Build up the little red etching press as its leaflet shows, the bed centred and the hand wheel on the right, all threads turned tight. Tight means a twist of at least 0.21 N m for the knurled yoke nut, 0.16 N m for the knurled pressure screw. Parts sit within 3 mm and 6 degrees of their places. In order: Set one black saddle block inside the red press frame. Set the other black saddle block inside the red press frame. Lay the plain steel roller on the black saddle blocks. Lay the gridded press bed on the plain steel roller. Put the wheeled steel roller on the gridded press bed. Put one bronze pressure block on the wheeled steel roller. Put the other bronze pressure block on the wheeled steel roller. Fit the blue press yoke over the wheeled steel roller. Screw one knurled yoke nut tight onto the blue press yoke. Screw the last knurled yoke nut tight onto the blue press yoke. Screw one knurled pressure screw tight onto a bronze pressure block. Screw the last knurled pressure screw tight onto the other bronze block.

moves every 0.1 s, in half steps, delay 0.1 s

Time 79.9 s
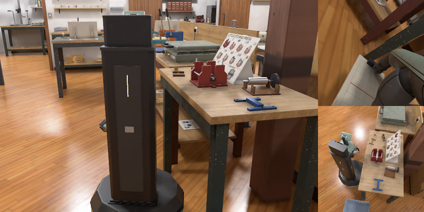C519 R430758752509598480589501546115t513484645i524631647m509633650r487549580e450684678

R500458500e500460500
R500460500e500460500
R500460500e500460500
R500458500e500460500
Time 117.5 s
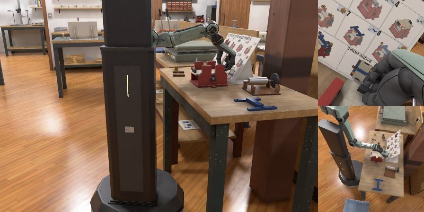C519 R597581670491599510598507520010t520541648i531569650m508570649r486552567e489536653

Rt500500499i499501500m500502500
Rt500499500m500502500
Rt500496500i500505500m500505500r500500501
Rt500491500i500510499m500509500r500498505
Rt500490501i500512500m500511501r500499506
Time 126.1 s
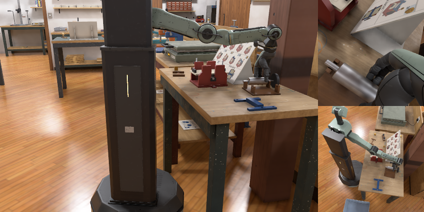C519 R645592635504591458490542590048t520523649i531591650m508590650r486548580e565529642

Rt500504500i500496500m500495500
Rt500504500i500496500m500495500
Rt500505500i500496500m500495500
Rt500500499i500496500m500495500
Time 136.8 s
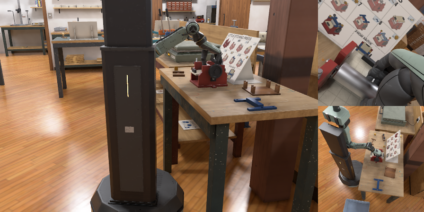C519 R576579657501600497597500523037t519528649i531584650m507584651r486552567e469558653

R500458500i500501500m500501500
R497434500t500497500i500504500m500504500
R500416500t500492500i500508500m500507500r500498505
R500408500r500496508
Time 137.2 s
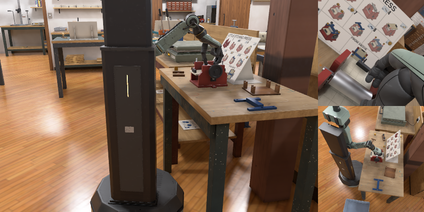C519 R576566657502600496597499523044t519525649i531588650m508588650r486551568e476558652

R500408500i500503500r500498509
R500426500r500499507
R500446500t501500500i500499500m501500500
R500472500r500500503
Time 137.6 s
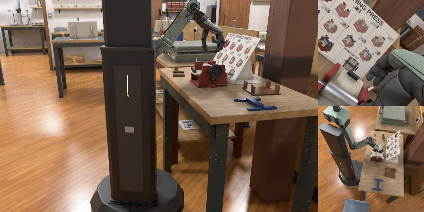C519 R576549657502600496597499523052t519521649i531592650m508591650r486548578e490556651

R500490500
hold
hold
hold
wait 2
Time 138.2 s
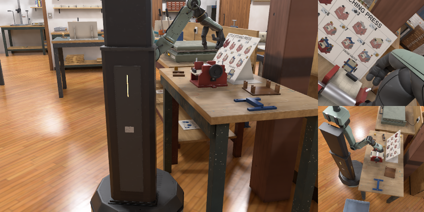C519 R576548657501600496597500523051t520521649i531591650m508591650r486549580e491556651

R501500502
hold
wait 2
B501500502
B503500508
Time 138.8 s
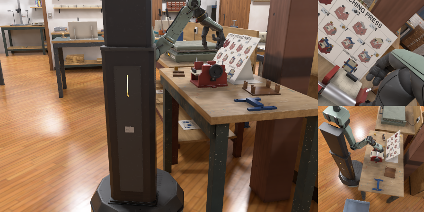C519 R576548658501600496597500523051t520521649i531591650m508591650r486549580e491556651

B507500517
B511500527
B515500535
B518501542
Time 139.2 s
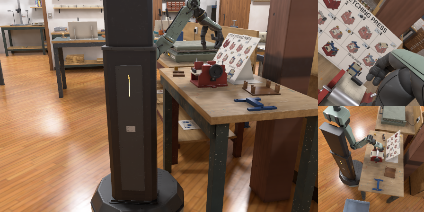C519 R575548668501600497596500529051t520521649i531591650m508591650r486549580e490556658

B521501549
R498500501 B523501554
B525501558
B526502562
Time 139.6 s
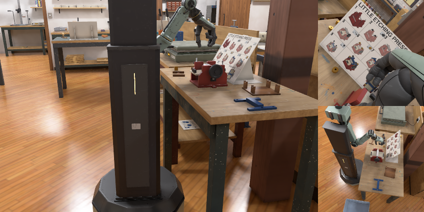C519 R568548693502600497590500543051t520521649i531591650m508591650r486549580e486556671

B527502564
R498500501 B527502564
B527502563
B527502562
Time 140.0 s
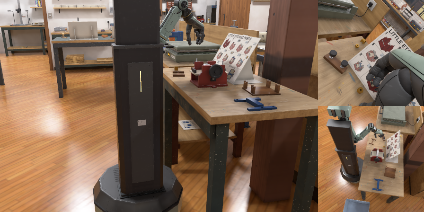C519 R554548724502600497580500560051t520521649i531591650m508591650r486549580e478556686

B526502558
B523501554
B521501549
B518501543
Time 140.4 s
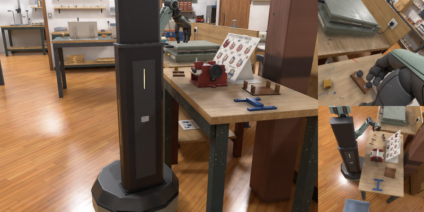C519 R536549749503600497568500573051t520521649i531591650m508591650r486549580e469556697

B515501536
B511501528
B508501519
R503498497 B504500510
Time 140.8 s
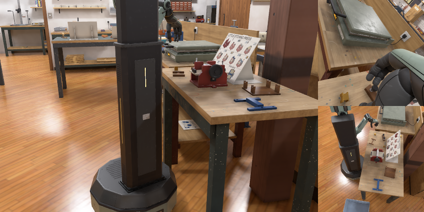C519 R525548762503600498560500580051t520521649i531591650m508591650r486549580e463556703

B501500502
B500500494
B500500487
B500500480
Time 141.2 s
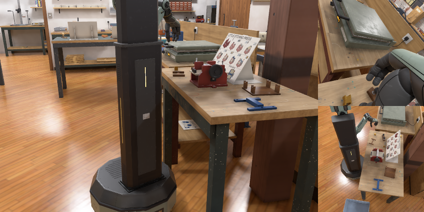C519 R525548762503600498561500580051t520521649i531591650m508591650r486549580e464556703

B500500473
R502500499 B500500467
B500500461
B500500455
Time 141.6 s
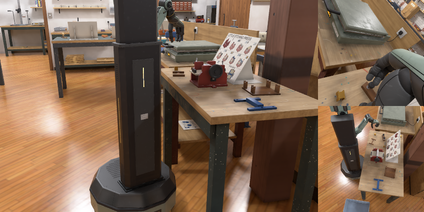C519 R532548755503600498567500574051t520521649i531591650m509591650r486549580e467556702

B500500450
B500500446
B500500442
R502500499500502500500 B500500438
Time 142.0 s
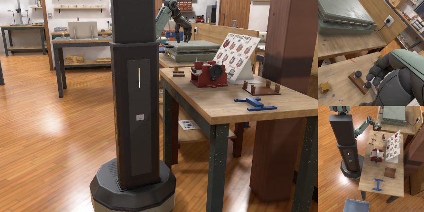C519 R544548742502600497578500563051t520521649i531591650m509591650r486549580e471556700

B500500435
B500500433
B500500433
B500500433
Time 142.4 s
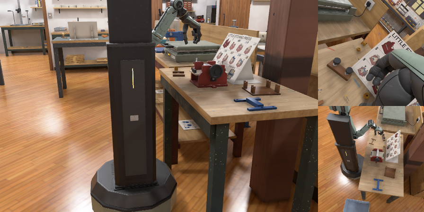C519 R557548723502600497589500545051t520521649i531591650m508591650r486549580e476556696

B500500433
B500500433
B500500435
B500500437
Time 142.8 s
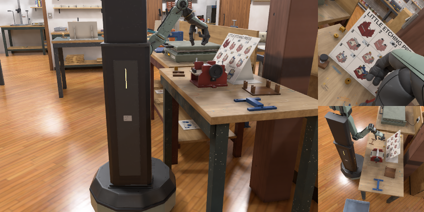C519 R565548702501600497597500526051t520521649i531591650m508591650r486549580e481556692

R498500501 B500501441
B501501445
B501501449
B500501453
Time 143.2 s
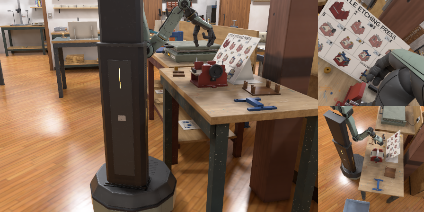C519 R568548682500600496600500508051t520521649i531591650m508591650r486549580e484556688

B500501458
B500501464
B500501471
B500501478
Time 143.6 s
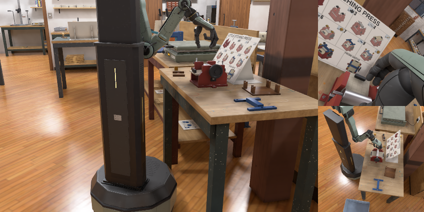C519 R568548668500600496600500496051t520521649i531591650m508591650r486549580e485556685

B500501484
R500500503500498500500 B500501491
hold
hold
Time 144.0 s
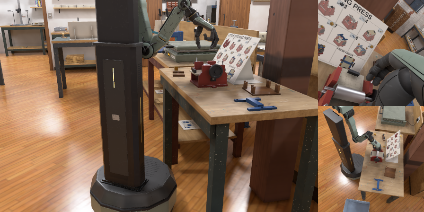C519 R568548664500600497600500493051t520521649i531591650m508591650r486549580e485556684

hold
Ri500501500
Rt500494501i499508501m499491495
Rt500483502i495520502m498474479
Rt500477501i494528500m499464456
Rt500477498i493523497m500474451
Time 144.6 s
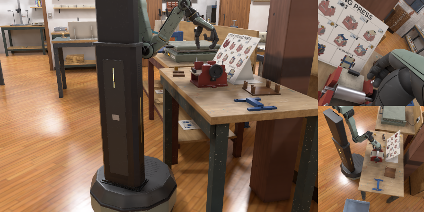C519 R568548664500600496600500493061t519509650i528607652m507570635r486549580e485556684

Rt500482497i493513496m501490470
Rm501497488
Rm501500494
Rm500501495
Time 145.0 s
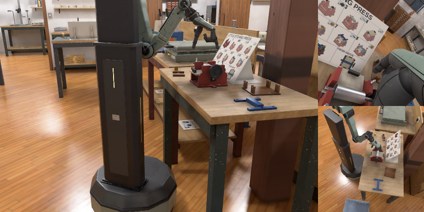C519 R568548664500600496600500493082t519487648i520625648m508552594r486549580e485556684

hold
Rm500500499
hold
R497502505500498500500t500503501i500491502
R490508525500492500500t500506501i500487502
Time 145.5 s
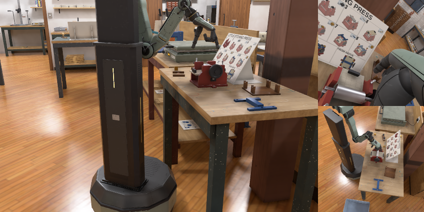C519 R568549665500600497600500493081t519487648i519623649m508553590r486549580e485556684

R482516553500484500500t500509501i500486501
R472524580500474500500t500510500i500489500
R465532600500464500500t500510500i500490500
R461534608503456500500t500510500i500490500
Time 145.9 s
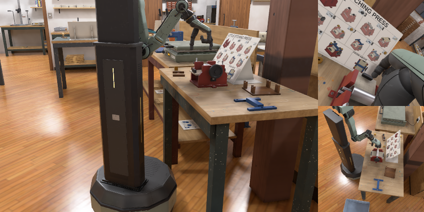C519 R562554681500600496599500512060t520500649i520605650m508552590r486549580e475558689

R460536612503450500500t500510500i500489500
R460536612503446500500t500511500i500489500
R462536612504442502500t500511500i500495500
R462536612504440502500t500511500i500495500
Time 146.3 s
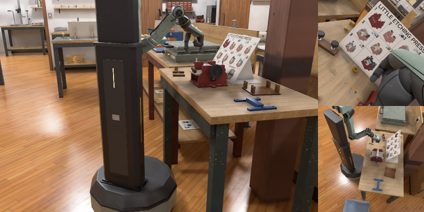C519 R554561706501600497586501550041t520513649i520593650m508552590r486549580e463558692

R461536614504440502500t500504500i500499500
R461536614504440502500t500504499i500492499m500500499r500500499
R461536614504440502500t500499500i500499500m500500499r500499500
R461536614504442502500t500502500i500499500m500501500r500500501
